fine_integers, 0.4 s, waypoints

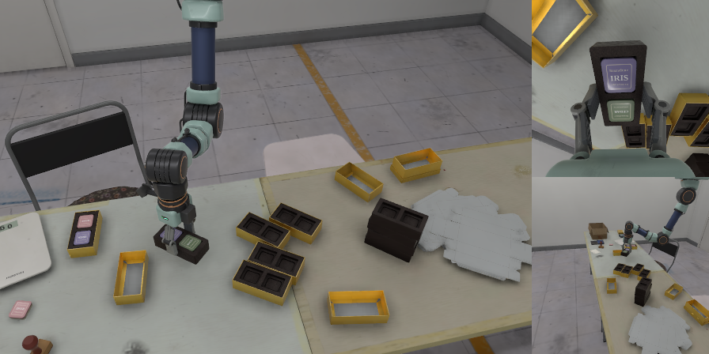R 388 -138 92, 4 -1 -100, -76 65 -3, 57. Base. Camera 1095 -83 946, -71 15 -69, 21 98 0
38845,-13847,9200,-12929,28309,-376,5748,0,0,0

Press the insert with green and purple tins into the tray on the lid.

38833,-13812,9190,-12931,28313,-367,5562,-1,4328,0
